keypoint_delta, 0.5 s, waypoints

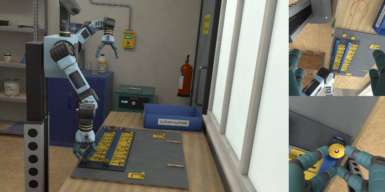R -234 600 1249, -5 100 7, -94 -2 -35, 19, tips 18 -18 130, 19 18 130, -19 5 126, -19 -5 126. L -228 208 1928, 3 94 -34, 100 1 10, 112, tips 19 66 131, 19 -66 131, -19 -66 131, -19 66 131. Base. Camera 652, 2 23 97, 100 -7 0

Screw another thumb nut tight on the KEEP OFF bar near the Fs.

R502500500493500491517500513t500520492i500471486m500484491r500516491 L500500500 B500500500
